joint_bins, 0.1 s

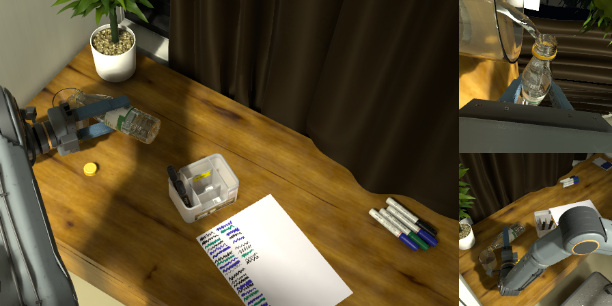R joints -53 58 97 -93 88 -114, 648 324 120, 84 -55 -2, 0 -3 100, 61. Torso joints 568. Camera -92 -305 1362, 51 24 -82, 51 -86 6

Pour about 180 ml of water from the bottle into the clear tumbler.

128 128 128 128 128 127 91 128
